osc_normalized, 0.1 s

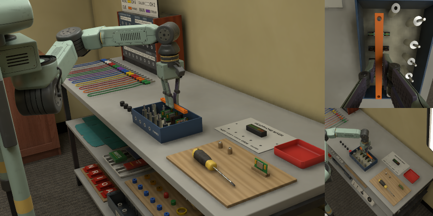R 687 30 91, 0 0 -100, -100 5 0, 13. Base. Camera -8 -1182 576, 44 83 -34, 86 -50 -8

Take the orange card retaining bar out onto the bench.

[0.029, -0.001, 0.006, 0.000, 0.000, 0.000, 0.89, 0.000, 0.000, 0.000]
